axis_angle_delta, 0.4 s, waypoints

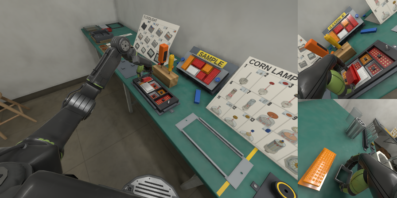R 46 -686 16, 1 1 -100, -80 -60 -1, 47, tips 15 17 124, 24 78 126, 6 78 125, -10 40 64, -21 39 57. L 605 143 110, -1 0 -100, -67 74 0, 25, tips 15 -18 124, 15 -72 125, 6 -45 63, -10 -43 56, -22 -41 51. Base. Head 12 48. Camera 98 14 507, 65 14 -74, 21 -98 0

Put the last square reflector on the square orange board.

right position: -0.1 0.1 1.4; rotation: 0.02 0.01 1.00 3.9; gripper: 3.2; thumb: 0.1 1.1 -0.1; index: -0.1 -0.8 -0.1; middle: 0.0 -0.7 -0.1; ring: 0.0 0.0 -0.4; little: 0.1 0.0 -0.3
left position: 0.0 0.0 0.0; rotation: 0.15 -0.99 0.05 0.2; gripper: 0.9; thumb: 0.1 -1.3 -0.2; index: 0.2 1.3 -0.3; middle: 0.0 0.0 0.0; ring: 0.0 0.0 0.0; little: 0.1 0.1 0.1
base: 0.0 0.0 0.0
